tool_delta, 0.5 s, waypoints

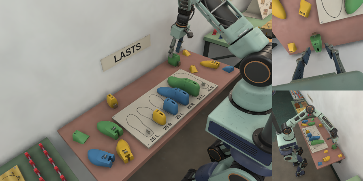R 173 634 1097, -16 97 16, -70 0 -71, 62. Base. Camera 724, -6 64 76, 100 10 0

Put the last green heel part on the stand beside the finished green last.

R509500547500500499500 B500500500
